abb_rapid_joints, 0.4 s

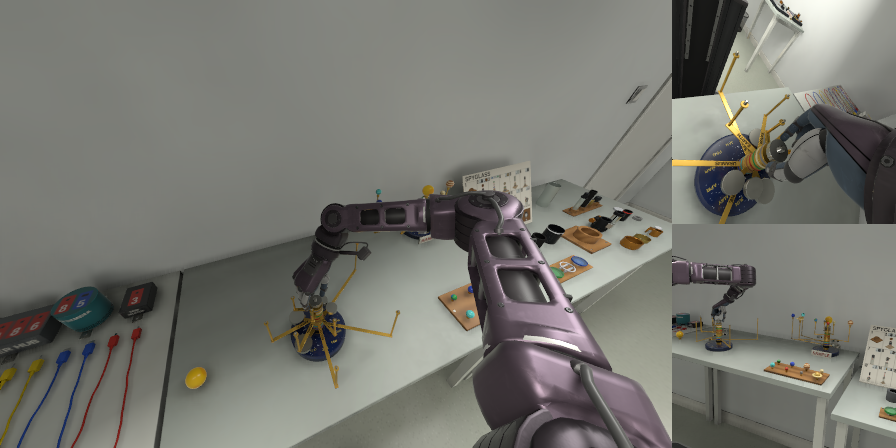R joints 90 46 -105 97 126 -63 -79, 432 -103 160, 0 1 -100, -44 90 1, 22, tips 13 15 104, 13 63 106, 5 36 62, -8 34 55, -18 33 50. Torso joints 702. Base. Camera 132 -34 634, 72 -29 -63, -38 -93 0
MoveAbsJ [90.4,45.7,-105.4,96.9,126.5,-62.8,-79.2], vmax, fine, tool0;
g_MoveTo 21.5;
Set_thumb [12.5,15.4,104.1];
Set_index [12.5,62.5,105.6];
Set_middle [5.4,36.4,61.9];
Set_ring [-8.0,33.5,55.1];
Set_little [-18.1,32.7,49.7];
Set_torso [701.7];
Set_base [0.0,0.0,0.0];

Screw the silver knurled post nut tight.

MoveAbsJ [90.4,45.7,-105.5,97.0,126.4,-62.8,-79.1], vmax, fine, tool0;
g_MoveTo 14.3;
Set_thumb [12.5,20.4,105.1];
Set_index [12.5,56.5,105.6];
Set_middle [5.3,36.7,61.4];
Set_ring [-8.0,33.5,55.2];
Set_little [-18.1,32.8,50.5];
Set_base [0.2,-0.2,0.0];
